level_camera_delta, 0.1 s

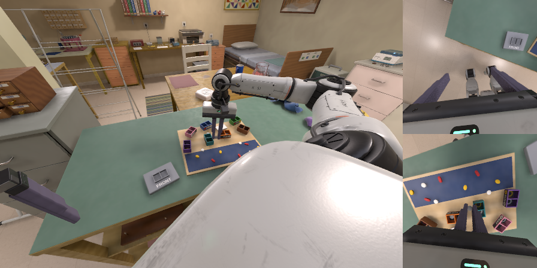R 69 434 450, 0 100 0, -100 0 9, 14. L -280 271 24, 0 100 0, 66 0 75, 128. Base. Head -48 43. Camera 496, 0 68 73, 100 0 0

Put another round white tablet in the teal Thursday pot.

R472502519500493499497 L500500500 E500500
